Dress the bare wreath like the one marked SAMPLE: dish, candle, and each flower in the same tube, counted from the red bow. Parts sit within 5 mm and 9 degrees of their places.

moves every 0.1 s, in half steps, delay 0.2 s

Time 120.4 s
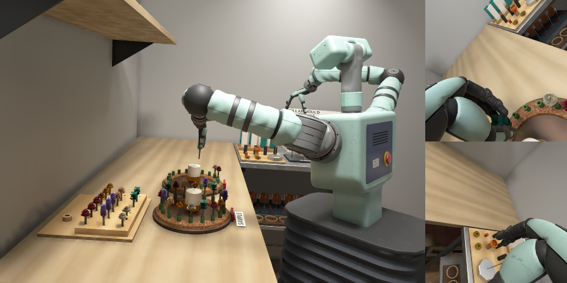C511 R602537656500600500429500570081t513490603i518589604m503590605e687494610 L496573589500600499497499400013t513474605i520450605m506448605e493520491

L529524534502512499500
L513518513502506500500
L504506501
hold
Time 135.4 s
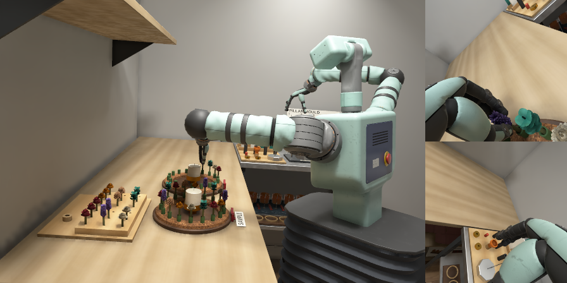C511 R602537656500600500429500570081t513490603i518589604m503590605e687494610 L497593605503600507517506402008t513472604i520450606m505452605e493539506

L500494498t500501500i500499500m500499500
Lt500501500i500498500m500498500
L500494498t500502500i500497500m500498500
L500492498t500503500i500497500m500497500
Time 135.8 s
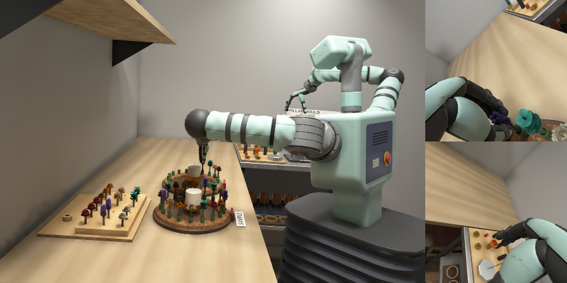C511 R602537656500600500429500570081t513490603i518589604m503590605e687494610 L497593605503600507517506402010t513473605i520450606m505452606e493539506

L501478496t500506500i500494500m500493500
L499464494t500507500i500492500m500490500
L489456485500498500500
L474454471500496502500
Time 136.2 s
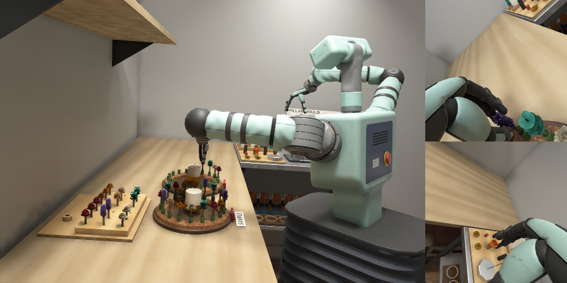C511 R602537656500600500429500570081t513490603i518589604m503590605e687494610 L497591605503600507517507402017t513476605i520446606m505448606e493538505

L455466448499492504500i500499500
L439478430499490506500
L430488422499488506500
L427496421497488505500
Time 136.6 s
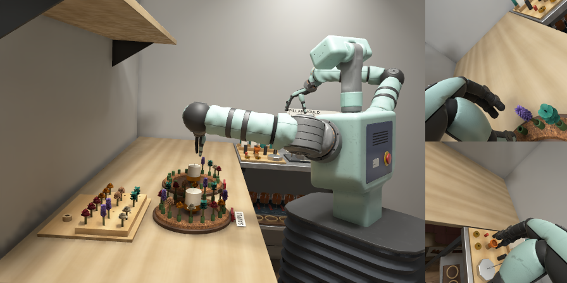C511 R603537656500600499429500570081t513490603i518589604m503590605e687494610 L491582599501600507521507402029t513481605i520440606m505440606e492533499

L428498423497488505500
L428498421497488505500e501488445
L428496421497488505500
L428496421497486505500
